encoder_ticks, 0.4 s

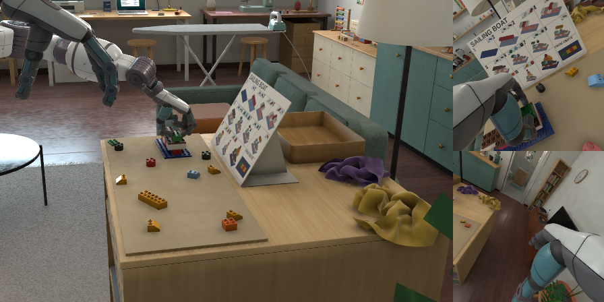R joints 107 66 -47 113 -102 100 -141, 632 -366 486, -1 0 -100, 100 0 -1, 119, tips 21 -14 152, 30 130 154, 6 130 155. L joints 87 79 -77 93 62 -49 43, 716 610 76, -1 -3 -100, -95 -30 1, 13, tips 24 -34 134, 26 -80 135, 9 -55 79. Torso joints 492. Base. Camera 909 -1314 736, -1 94 -35, 100 2 2
3269,2800,1514,3333,884,3191,448,119,21,-14,152,30,130,154,6,130,155,3036,2949,1172,3110,2756,1492,2532,13,24,-34,134,26,-80,135,9,-55,79,492,0,0,2048

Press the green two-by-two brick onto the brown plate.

3270,2800,1514,3333,884,3191,448,119,21,-14,152,30,130,154,6,130,155,3033,2954,1172,3115,2754,1497,2542,0,26,-49,127,29,-65,129,9,-55,78,492,0,0,2048
